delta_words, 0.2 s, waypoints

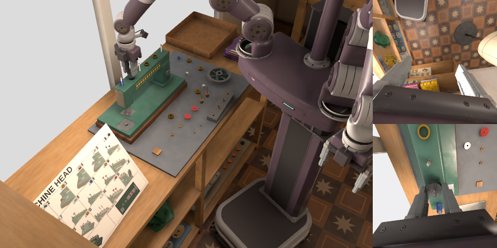R -233 975 1201, -1 100 1, 84 1 -55, 31. L 387 799 567, 0 100 0, 61 0 -79, 94. Base. Camera 1230, -1 73 68, 100 1 0

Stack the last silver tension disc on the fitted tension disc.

R down 5 close 10 L right 0 tipaway 0 B500500500
